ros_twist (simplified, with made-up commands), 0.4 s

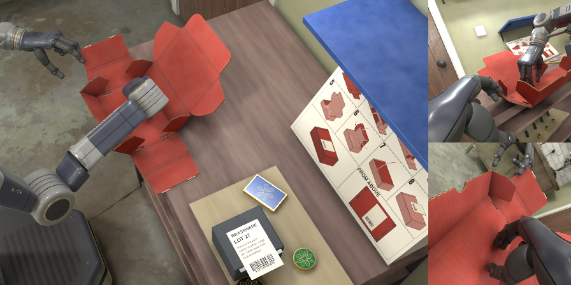R 513 21 779, 24 8 -97, -17 98 4, 31, tips 15 24 124, 24 70 125, 6 70 125, -10 40 66, -21 39 60. L 381 217 814, 43 -54 -73, -76 23 -61, 69, tips 15 -5 125, 25 -95 125, 10 -83 125, -10 -40 66, -21 -39 60. Base. Camera 320 -788 1878, 24 48 -84, 90 -44 0

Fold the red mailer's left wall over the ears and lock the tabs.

right_twist: {linear: {x: 0.002, y: 0.001, z: 0.000}, angular: {x: 0.00, y: 0.01, z: -0.02}}
right_gripper: {position: 0.027}
right_thumb: {thumb_x: 0.000, thumb_y: 0.000, thumb_z: 0.000}
right_index: {index_x: 0.000, index_y: 0.000, index_z: 0.000}
right_middle: {middle_x: 0.000, middle_y: 0.000, middle_z: 0.000}
right_ring: {ring_x: 0.000, ring_y: 0.000, ring_z: 0.000}
right_little: {little_x: 0.000, little_y: 0.000, little_z: 0.000}
left_twist: {linear: {x: -0.012, y: 0.001, z: -0.001}, angular: {x: 0.00, y: 0.00, z: 0.00}}
left_gripper: {position: 0.068}
left_thumb: {thumb_x: 0.000, thumb_y: 0.000, thumb_z: 0.000}
left_index: {index_x: -0.002, index_y: 0.013, index_z: 0.000}
left_middle: {middle_x: -0.006, middle_y: -0.012, middle_z: -0.001}
left_ring: {ring_x: 0.000, ring_y: 0.000, ring_z: 0.000}
left_little: {little_x: 0.000, little_y: 0.000, little_z: 0.000}
cmd_vel: {linear: {x: 0.000, y: 0.000}, angular: {z: 0.000}}
